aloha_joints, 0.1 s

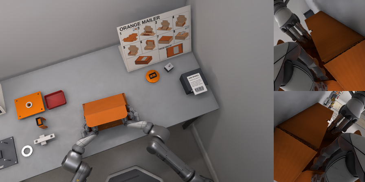R joints -10 24 -25 123 43 -18 -112, 548 -158 885, 100 3 -9, -3 100 0, 2, tips 17 40 133, 27 58 135, 6 59 131, -11 47 60. L joints -1 24 -42 112 -1 -9 -69, 558 52 886, 99 -11 -8, 11 99 0, 0, tips 17 -40 133, 26 -53 134, 5 -53 133, -11 -47 60. Torso joints 770. Base. Camera 237 -107 2099, 30 -10 -95, -33 -94 0
[-0.010, 0.413, -0.741, 1.962, -0.022, -0.165, -1.207, 0.00, 0.017, -0.040, 0.133, 0.026, -0.053, 0.134, 0.005, -0.053, 0.133, -0.011, -0.047, 0.060, -0.181, 0.425, -0.431, 2.152, 0.757, -0.320, -1.950, 0.02, 0.017, 0.040, 0.133, 0.027, 0.058, 0.135, 0.006, 0.059, 0.131, -0.011, 0.047, 0.060, 0.770, 0.000, 0.000, 0.000]

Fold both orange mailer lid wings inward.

[-0.009, 0.413, -0.742, 1.962, -0.019, -0.169, -1.204, 0.00, 0.015, -0.071, 0.118, 0.020, -0.036, 0.125, 0.005, -0.040, 0.125, -0.011, -0.047, 0.060, -0.180, 0.425, -0.431, 2.152, 0.757, -0.321, -1.950, 0.17, 0.016, 0.032, 0.133, 0.026, 0.068, 0.135, 0.006, 0.068, 0.134, -0.011, 0.045, 0.066, 0.769, 0.000, 0.000, 0.000]
